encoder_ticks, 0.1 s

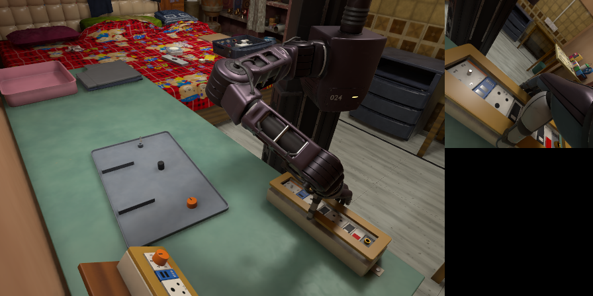R joints 98 53 -116 97 133 -67 -93, 415 -169 64, -1 2 -100, -50 86 2, 81, tips 12 -12 103, 18 89 104, 4 88 106, -10 88 103, -23 84 88. Torso joints 583. Base. Camera 845 -505 568, -80 15 -58, 15 99 4
3161,2651,727,3152,3566,1288,985,81,12,-12,103,18,89,104,4,88,106,-10,88,103,-23,84,88,583,0,0,2048

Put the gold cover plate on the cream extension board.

3158,2647,728,3145,3570,1283,983,73,11,3,106,18,81,107,4,85,106,-10,86,103,-23,85,88,583,0,0,2048
